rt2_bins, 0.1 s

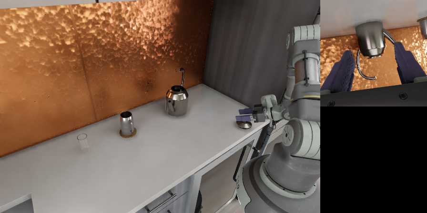R 111 -400 137, 83 -33 -45, 37 93 2, 62. Camera 400 489 751, 14 -82 -56, -99 -17 0

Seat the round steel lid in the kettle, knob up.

0 111 120 120 128 129 125 88
